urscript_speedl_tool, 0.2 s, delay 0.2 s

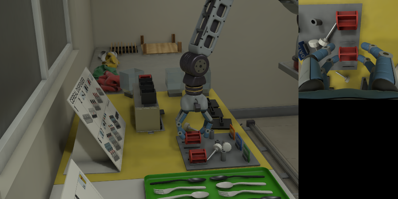R 136 566 1259, -1 100 -1, -100 -1 -7, 64, tips 18 -40 146, 18 40 146, -18 32 146, -18 -32 146. Base. Camera 649, -1 33 95, 100 4 0

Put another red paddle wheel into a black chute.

speedl(in_tool([-0.183, 0.071, -0.177, 0.00, 0.00, 0.00]), a=5)
rq_move(125)
set_thumb([0.000, 0.000, 0.000])
set_index([0.000, 0.000, 0.000])
set_middle([0.000, 0.000, 0.000])
set_ring([0.000, 0.000, 0.000])
set_base([0.000, 0.000, 0.00])
